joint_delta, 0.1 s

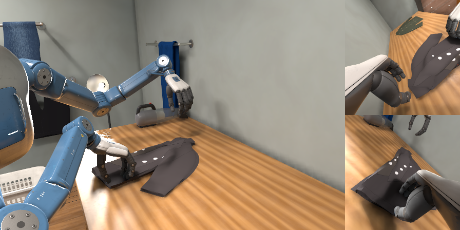R joints 54 0 -91 117 26 -81 53, 366 307 27, 1 1 -100, 53 85 2, 49, tips 21 31 177, 29 102 178, 5 102 178, -18 103 172, -39 106 155. L joints -8 58 46 89 86 -99 -51, 488 780 186, 1 -1 -100, -82 57 -2, 50, tips 21 -31 177, 29 -103 177, 6 -102 178, -18 -103 173, -39 -105 155. Torso joints 342. Camera 932 -525 572, -32 90 -29, 94 32 -5

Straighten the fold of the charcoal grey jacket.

R501498501495507499497490t500505500i500495500m501494500r500495500l500496500 Lt500500500i500500500m500500500r500500500l500500500
